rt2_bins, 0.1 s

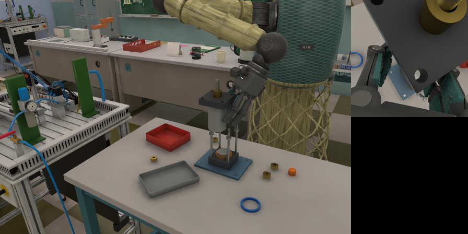R 770 -313 221, 20 -50 -84, -92 -39 2, 53. Base. Camera 1600 -281 607, -88 -21 -43, -21 98 -5

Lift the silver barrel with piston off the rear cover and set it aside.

0 144 123 120 128 128 128 160 128 128 128
